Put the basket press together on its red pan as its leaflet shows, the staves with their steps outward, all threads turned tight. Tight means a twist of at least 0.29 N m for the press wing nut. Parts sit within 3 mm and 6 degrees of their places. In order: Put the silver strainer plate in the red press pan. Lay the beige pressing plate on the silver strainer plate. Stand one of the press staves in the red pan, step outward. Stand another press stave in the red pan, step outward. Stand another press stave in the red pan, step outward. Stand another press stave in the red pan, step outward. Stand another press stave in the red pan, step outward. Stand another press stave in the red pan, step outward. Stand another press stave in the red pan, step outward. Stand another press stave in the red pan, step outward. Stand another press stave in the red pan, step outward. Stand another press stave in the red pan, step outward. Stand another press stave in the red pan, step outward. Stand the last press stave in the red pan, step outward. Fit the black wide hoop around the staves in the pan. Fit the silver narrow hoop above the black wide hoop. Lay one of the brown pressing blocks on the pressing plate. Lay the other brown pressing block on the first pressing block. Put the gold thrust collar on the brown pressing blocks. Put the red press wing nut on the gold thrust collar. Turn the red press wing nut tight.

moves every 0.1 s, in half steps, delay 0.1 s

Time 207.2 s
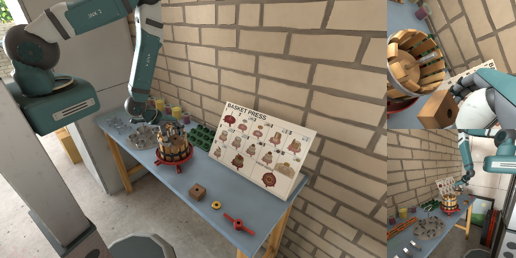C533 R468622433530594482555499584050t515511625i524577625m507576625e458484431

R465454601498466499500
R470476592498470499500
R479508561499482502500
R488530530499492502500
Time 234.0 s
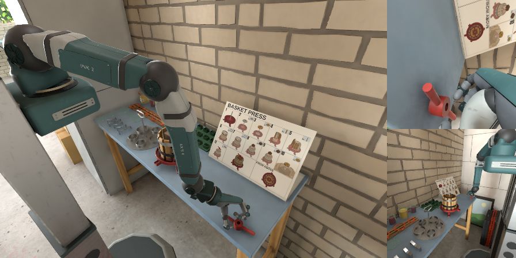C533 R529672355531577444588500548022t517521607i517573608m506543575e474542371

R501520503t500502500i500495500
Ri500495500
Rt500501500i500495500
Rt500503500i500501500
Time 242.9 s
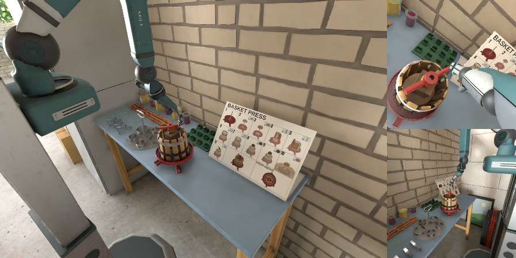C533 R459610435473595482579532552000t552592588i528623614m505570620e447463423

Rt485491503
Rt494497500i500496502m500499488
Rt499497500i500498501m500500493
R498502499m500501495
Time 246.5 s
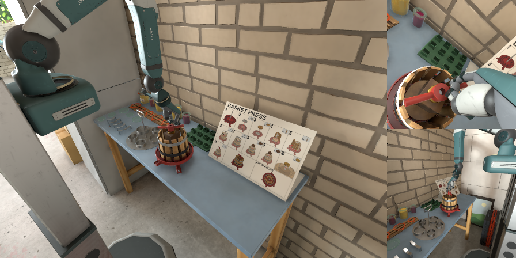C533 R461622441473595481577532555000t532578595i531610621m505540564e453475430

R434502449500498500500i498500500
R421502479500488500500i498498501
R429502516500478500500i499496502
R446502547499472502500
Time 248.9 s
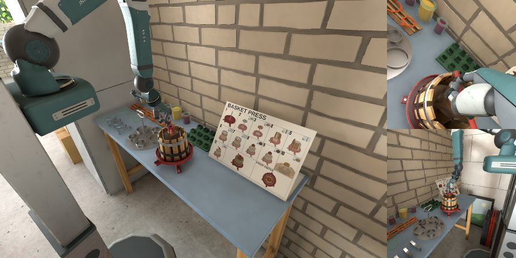C533 R454623451476594477567533566000t532578595i529607622m505540564e447477438

R551500447501524498500i500503499
R524500425501524498500i500503499
R486500420501518498500i499502499
R456502427500510500500
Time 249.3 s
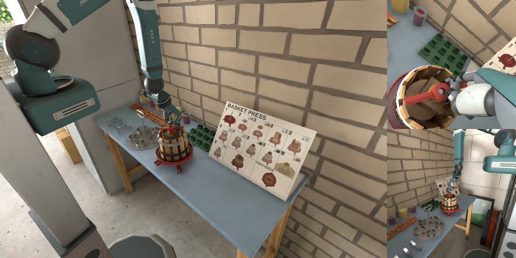C533 R461624441473595481577533555000t532578595i531611621m505540564e454477430

R431502450500498500500i498499500
R421500479500488500500
R429500516500478500500i498497501
R447502548499472502500
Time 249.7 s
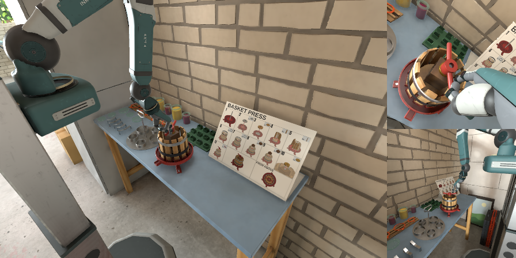C533 R448624433474595481576532557000t532578595i528612620m505540564e452478434

R472502557499476502500i500498501
R490500551500484500500i501497501
R499500533i502499501
R498500517i503501500
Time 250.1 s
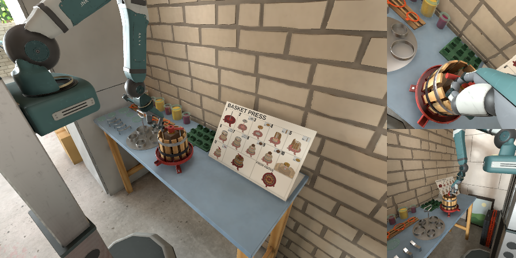C533 R443624442477595477567532567000t532578595i525605623m505540564e446478440

Ri504505499
Ri504504499
R500500509500498500500i505507497
R503500517500496500500i506508497
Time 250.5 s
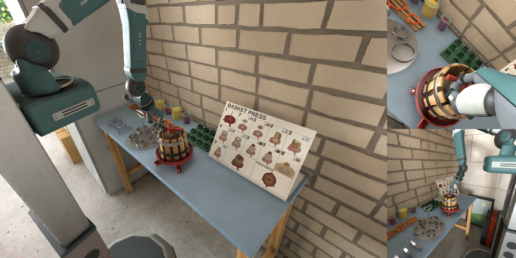C533 R443624443477595477567532567000t532578595i525604624m505540564e446478440

R505500525
R510500529500496500500i507507497
R514500531500496500500i508510496
Ri508513495
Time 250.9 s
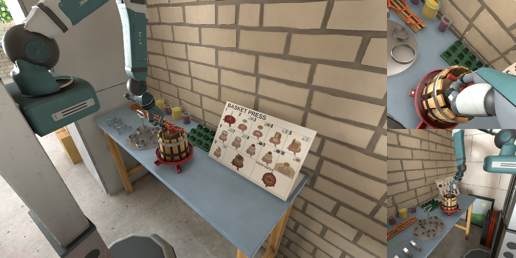C533 R444624445477594476566533568000t532578595i525601624m505540564e445477441

R505502521i509515494
Ri510518493
Ri511519492
R503500513i512520492
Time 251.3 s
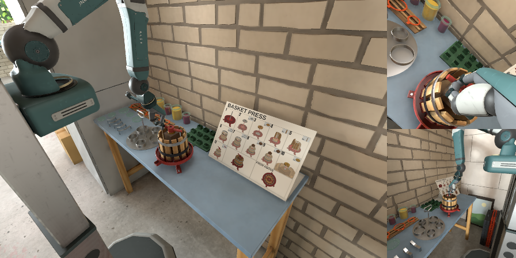C533 R445624446477594476566533568000t532578595i525598625m505540564e445477441

R493496492501500498500i512521491
R484488474501504498500i511521491
R486462471500504500500i508518491
R492436476500504500500i506511493
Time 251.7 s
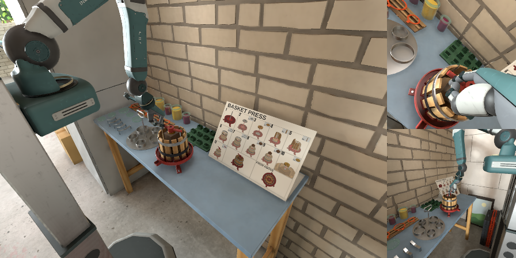C533 R443622442477595477567533566000t532578595i536615619m505540564e445474438

R497430483i498501500
R497442492500502500500i492491505
R501466498i491489507
Ri494491504
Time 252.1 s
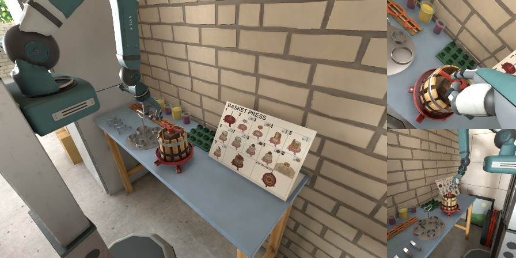C533 R442610439477595478568532565000t532578595i533616618m505540564e439462431

hold
R500500500
hold
hold
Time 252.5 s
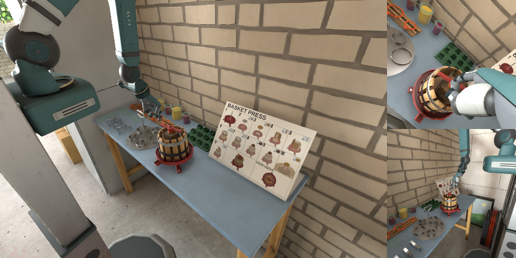C533 R442609439477595478568532565000t532578595i529610621m505540564e439462431

hold
hold
hold
hold
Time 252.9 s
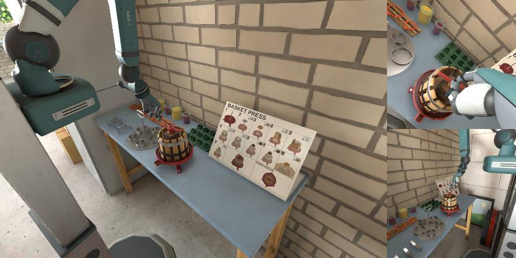C533 R442609439477595478568532565000t532578595i529610621m505540564e439462431

hold
hold
hold
hold
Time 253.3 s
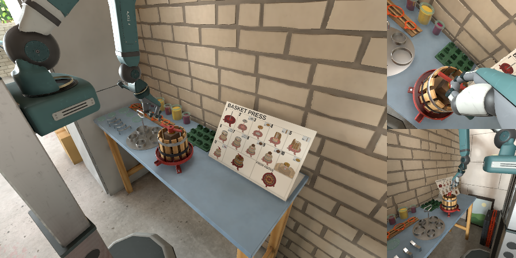C533 R442609439477595478568532565000t532578595i529610621m505540564e439462431

done
